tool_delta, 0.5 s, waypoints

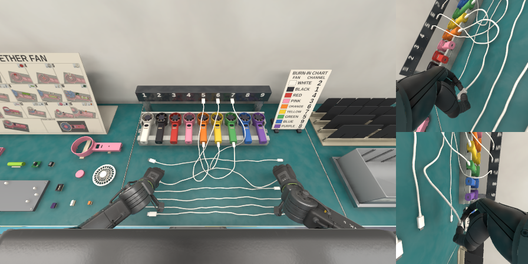R 343 617 211, 63 73 28, -40 0 91, 5, tips 15 26 90, 16 50 92, 5 38 52, -8 35 48, -18 35 43. L -165 657 200, -19 98 9, -37 1 -93, 2, tips 15 -28 90, 16 -49 91, 6 -38 53, -8 -35 48, -18 -34 43. Base. Head 0 56. Camera 696, 0 83 56, 100 0 0

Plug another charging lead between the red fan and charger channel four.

R525616425475500474495t502516492i502485491m500500500r499501499l500499501 L507510472507500535498t502485492i503514491m500500500r500499499l500499500 B500501500
